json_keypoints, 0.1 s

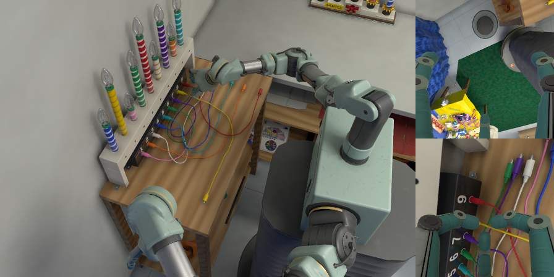R 579 -446 72, 56 -30 -77, -67 38 -63, 19, tips 0 -18 133, 16 9 133, -15 9 133. L 400 332 363, 0 0 -100, 0 -100 0, 142, tips 0 82 147, 71 -41 147, -71 -41 147. Base. Camera 192 618 1303, 18 -55 -82, -96 -27 -3
{"right": {"points": [512.7, -409.7, 164.8, 592.7, -453.7, 84.4, 566.1, -438.7, 59.5], "thumb": [0.0, -17.5, 132.5], "index": [15.7, 8.7, 133.0], "middle": [-15.4, 8.8, 132.8]}, "left": {"points": [400.7, 331.6, 482.7, 400.5, 250.6, 362.6, 400.5, 412.7, 362.7], "thumb": [0.0, 82.0, 146.6], "index": [71.1, -41.0, 146.5], "middle": [-71.1, -41.0, 146.5]}, "base": [0.0, 0.0, 0.000]}

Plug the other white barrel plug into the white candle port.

{"right": {"points": [512.0, -418.3, 179.3, 568.7, -485.9, 95.6, 548.8, -461.9, 71.9], "thumb": [0.0, -17.3, 132.1], "index": [15.8, 8.8, 132.6], "middle": [-15.4, 9.0, 132.4]}, "left": {"points": [400.7, 331.4, 482.7, 400.4, 250.4, 362.6, 400.3, 412.5, 362.8]}}
